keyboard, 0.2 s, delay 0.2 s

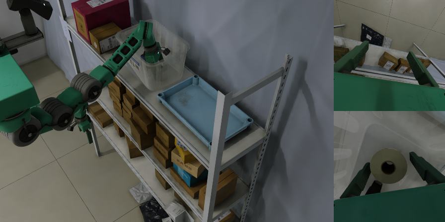R -49 1149 1370, 27 96 -5, -20 1 -98, 102. L -480 1548 1300, 0 100 0, -59 0 80, 104. Base. Camera 2576, -1 72 69, 100 1 0

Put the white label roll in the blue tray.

R> x43
